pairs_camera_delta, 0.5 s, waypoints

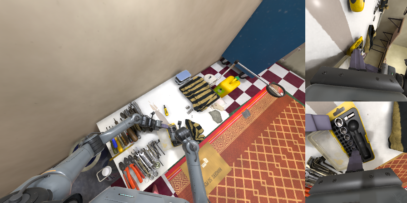R 175 284 782, 0 44 90, 100 -4 2, 0. L 116 207 835, 87 29 39, 47 -31 -82, 0. Base. Camera 881, 0 -41 -91

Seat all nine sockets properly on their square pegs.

R: position x=+0 y=+11 z=+11 | L: position x=-2 y=+6 z=+6 rotation rx=+0.2 ry=-1.1 rz=+0.4 grip=+1
